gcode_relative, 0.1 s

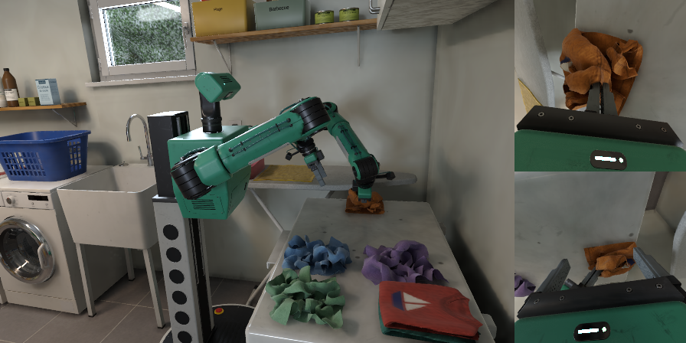R 439 204 125, 42 1 -91, -1 100 1, 110. L 603 172 51, 2 63 -78, -3 -78 -63, 3. Base. Camera 531 -1210 551, -24 93 -26, 97 24 -6

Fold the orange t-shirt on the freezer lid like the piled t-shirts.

T2 G91 G1 X0.0 Y-1.3 Z-0.9 A0.0 B0.0 C0.0 S18.4
